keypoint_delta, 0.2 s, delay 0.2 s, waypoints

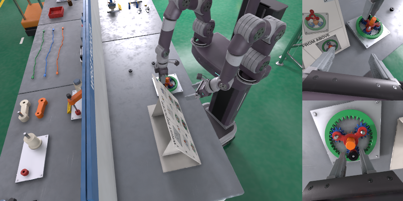R 30 908 910, -1 100 -1, 22 -1 -98, 37. L 191 860 755, -61 71 36, 50 0 86, 90. Base. Camera 974, -3 77 63, 100 4 0

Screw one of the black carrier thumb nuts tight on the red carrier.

R500500500483499471520500529 L500501499502498501499498502 B500499500
